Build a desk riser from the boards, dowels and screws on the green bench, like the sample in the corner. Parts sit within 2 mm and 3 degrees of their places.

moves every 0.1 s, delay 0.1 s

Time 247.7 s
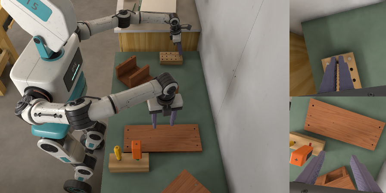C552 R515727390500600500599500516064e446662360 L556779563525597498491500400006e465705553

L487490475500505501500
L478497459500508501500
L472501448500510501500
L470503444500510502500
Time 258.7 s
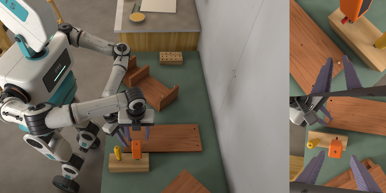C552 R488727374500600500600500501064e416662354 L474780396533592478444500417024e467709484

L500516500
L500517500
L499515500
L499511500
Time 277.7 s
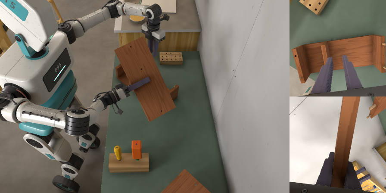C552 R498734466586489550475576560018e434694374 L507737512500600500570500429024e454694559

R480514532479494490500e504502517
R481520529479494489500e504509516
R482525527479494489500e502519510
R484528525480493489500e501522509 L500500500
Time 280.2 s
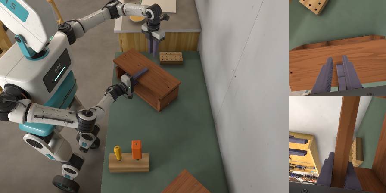C552 R499760505572500569500600500018e431725394 L507736512500600500570500429024e454694559

R500499499
R500500499
R500502499500499500500
R500503500
R501503500500499499500
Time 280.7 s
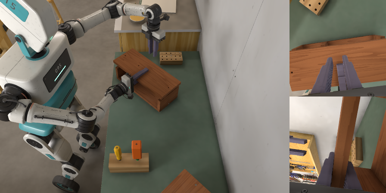C552 R499761504572500570500600500018e431725394 L507736512500600500570500429024e454694559

R500502501
R500501500
R499501500
R499502500
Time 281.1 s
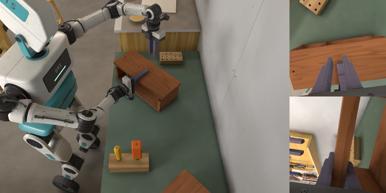C552 R500763504571500570500600500018e431726394 L507736512500600500570500429024e454694559

R499502500 L498501500
R499502500 L491507499
R500503500e496508499 L483515498
R499505500e495511498 L473525497
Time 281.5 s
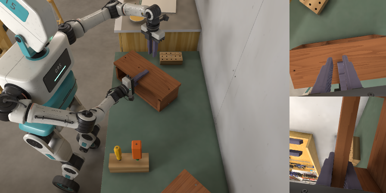C552 R500764504571500570500600500018e430727395 L506738512500600500570500429024e453695560

R499507500e495511499 L467533497
R499507500e496509500 L469535497499500500500
R499508500 L475532498
L485525499
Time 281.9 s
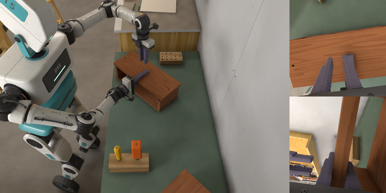C552 R500764504571500570500600500018e429730394 L493751511501600500570500429024e445698567

L494516500
L499508500
hold
hold
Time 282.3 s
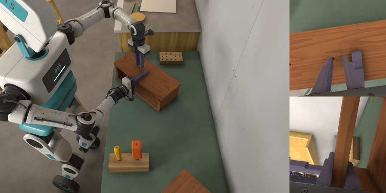C552 R500764504571500570500600500018e429731394 L488759510501600500570499429024e442700570

hold
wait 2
L503501500
hold
hold
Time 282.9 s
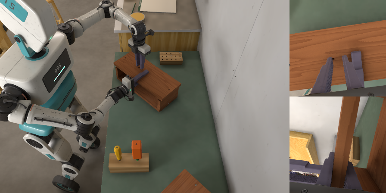C552 R500764504571500570500600500018e429731394 L489759510500600500570499429024e442700569

hold
R499510500 L500508501
R499514500 L500516501501500501500
R499518500 L499520502
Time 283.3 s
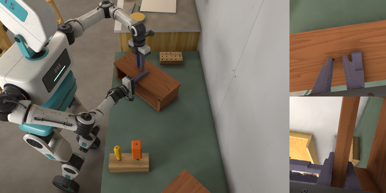C552 R500765504571500570500600500018e429731394 L489761510500600500570500429024e442700569

R499522500 L499519502500500501500
R499525500 L498519502
R499528500 L498521502
R499530500 L497522502501500503500
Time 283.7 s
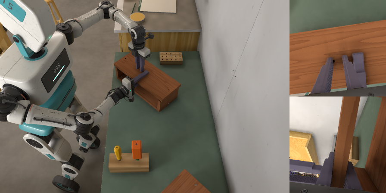C552 R500766504571500570501600500018e428732395 L488764510501600500570500429024e442701569

R500531500e490519506 L497523502
R500531500
hold
hold
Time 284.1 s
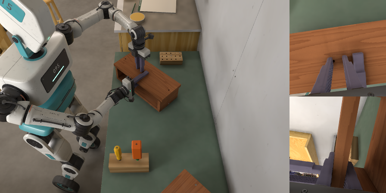C552 R500767504571500570501600500018e427734395 L488764510501600501571500429024e443702569

R505505502500500501500
hold
hold
hold
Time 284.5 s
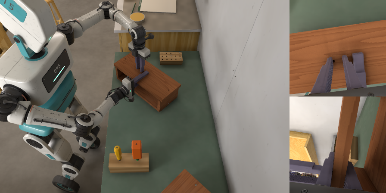C552 R500767504571500570500600500018e428734395 L488765510500600500571500429024e442702569

R502503501
hold
hold
hold
R503502501500500500522 L498518502
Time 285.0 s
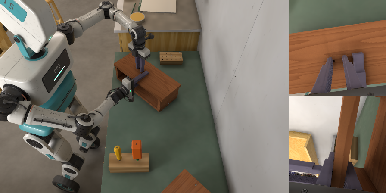C552 R500767504571500570500600500018e428734395 L488765510500600500571500429024e442702569

L499513502500500502500
L500503501500500501500
R502504501 L501491501
R499511501 L501479500500500500500
R496516499 L500472499
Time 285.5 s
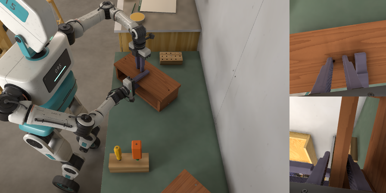C552 R501768505571500570500600500040e427735395 L489762511499600500571501429024e443701569

R498505499 L500480499
R498496499 L501491500
R498491499
R499489499
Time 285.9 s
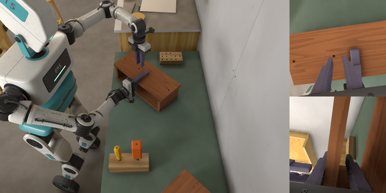C552 R500769505571501570500600499040e427735395 L489755511500600500571500429024e443700569

R498494498
R496499495
R487501487
R478501479
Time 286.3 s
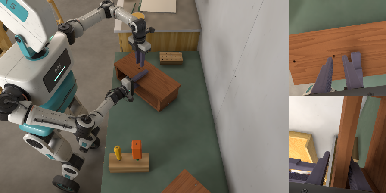C552 R499766503571500570500600500040e428733392 L489754511500600500571500429024e443700569

R472500473
R471500471
R474500474
R479499479
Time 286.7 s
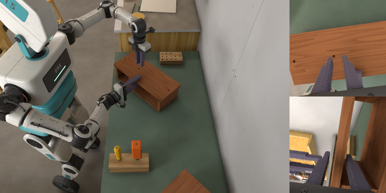C552 R486766491571501570500600499040e425733375 L489754511500600500570500429024e443700569

R485489486
R491476491
R495460495e508474487
R498450498e511466490
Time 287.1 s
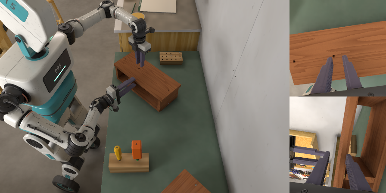C552 R480761485571500570500600500040e425731369 L489754511500600500571500429024e443700569

R500456500e509470493
R500469501e505481496
R500485500e502491498
R500495500e501497500
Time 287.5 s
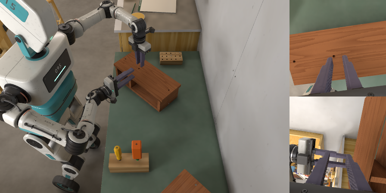C552 R480742485571501570500600499040e429718366 L489755511500600500571500429024e443700569

hold
L500500500
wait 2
R501501500 L499500500
hold
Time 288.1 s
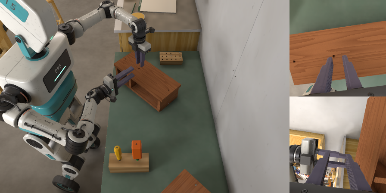C552 R480741485571500570500600500040e429717366 L489754511500600500571500429024e443700569

R500501500 L499500500
hold
hold
hold
B501500496
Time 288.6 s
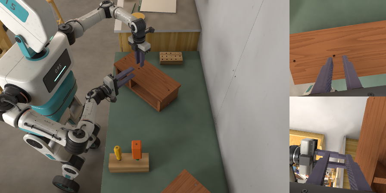C552 R480741485571500570500600500040e429718366 L488754511500600500570500429024e443700569

B504500486
B509500471
L501501498 B513499456
R501500498 B516499444
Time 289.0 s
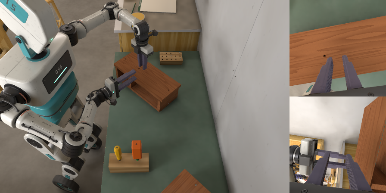C552 R485741474577500564500600500040e425718360 L496754499500600500564500423024e456700561

B519499436
R500500499 B520499432
B520499432
L500500499 B519499435
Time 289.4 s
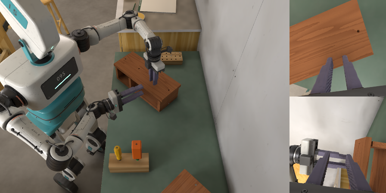C552 R494741449587500549500600500040e415717349 L509755472499600500550501413024e477700543

B517499442
B514499452
R500500501 B510499465
L500499502 B506500479
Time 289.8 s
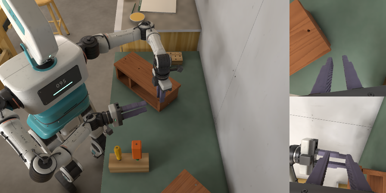C552 R498741423594500533500600500040e401717337 L517755442500600501533501406024e501700514

R500500502
L500500502
hold
hold
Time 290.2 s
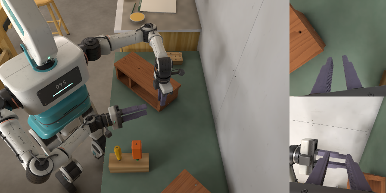C552 R498741422595500532500600500040e400718337 L517754441500600500532500405024e502700513

R500500500
hold
hold
hold
L498494495500505500540
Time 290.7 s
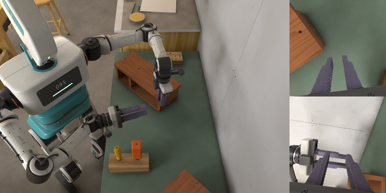C552 R498741422595500532500600500040e400718337 L517755441500600500532500405024e502700513

L495487488500512500540
L491479479500521500540
L487474472500527500540
L485472468500530500540
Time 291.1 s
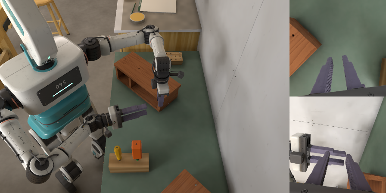C552 R498741422595500532500600500040e400718337 L514748434500600500509500400028e504699508

Re500500500 L484473465500532500527e509482465
L483479463500532500500e506474466
L482484461499531500500e503475465
L482491459499532500500e502483463
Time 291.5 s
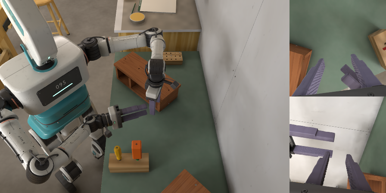C552 R498741422595500532500600500040e400718337 L507737418500600501461500408066e508692492

L481496457500532500500e500488458
L481499456500531500500e498493456
L481500457499531500500
L481500457499532500500
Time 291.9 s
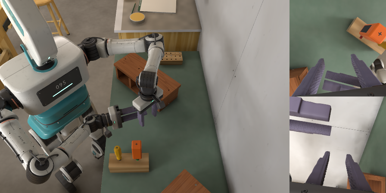C552 R498741422595500532500600500040e400718337 L498735399500600501423500437066e508686474

L481500457499532500500
L481500458499531500500
L482500461499529500500
L486500469499523500500
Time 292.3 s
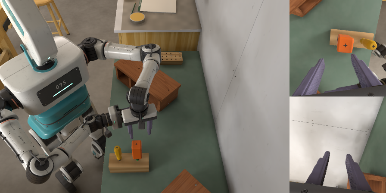C552 R498741422595500532500600500040e400718337 L490735381500600501402500480066e504685454

L491500479499515500500
L496500490499507500500
L499500498499502500500
hold
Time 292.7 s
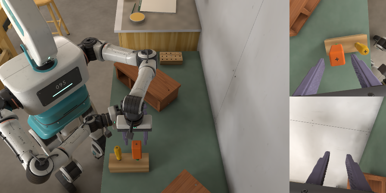C552 R498741422595500532500600500040e400718337 L486735373499600500400499500066e499685445

hold
L501507501
L502515501500500499500
L502527501
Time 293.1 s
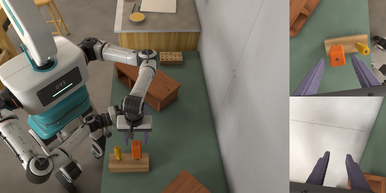C552 R498741422595500532500600500040e400718337 L486737373500600500400500500066e500686446

L501538501
L501546501
L500548500
L500546500
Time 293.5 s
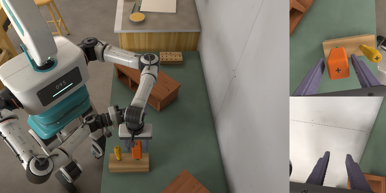C552 R498741422595500532500600500040e400718337 L487755374500600500400500500066e502693447

L500540500
L500528500
L500516500
L500507500
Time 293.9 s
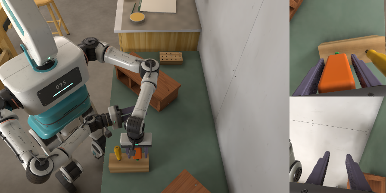C552 R498741422595500532500600500040e400718337 L487770374500600500400500500066e502702447

hold
hold
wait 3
L500499500
hold
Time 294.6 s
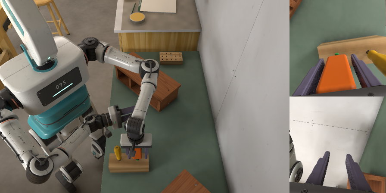C552 R498741422595500532500600500040e400718337 L487771374500600500400500500066e502703448

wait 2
L500500499500500500460
L500500499500500500460
L500500500500500500460
hold
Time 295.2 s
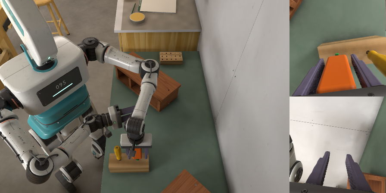C552 R498741422595500532500600500040e400718337 L487771373500600500400500500066e502703447

L500500500500500500460
L501500500500500500490
L500500500500500500490
L500499500500500500490
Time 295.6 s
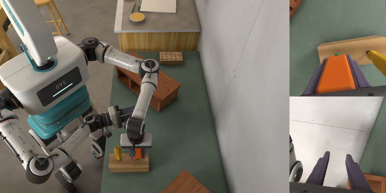C552 R498741422595500532500600500040e400718337 L487771374500600500400500500042e502703447

L500491500
L500479500
L500467500
L500459500
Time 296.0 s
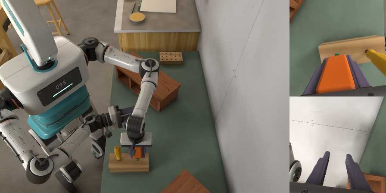C552 R498741422595500532500600500040e400718337 L487767374500600500400500500042e502701447

L500460501
L501468502
L508475508500500499500
L519477519499500499500
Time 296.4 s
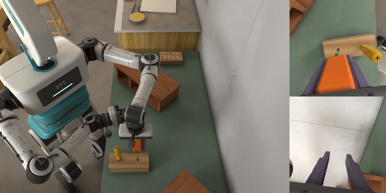C552 R498741422595500532500600500040e400718337 L487751374500600500400500500042e502693447

L530477532498500499500
L538478542497500498500
L542480547497500497500
L543481550499500497500
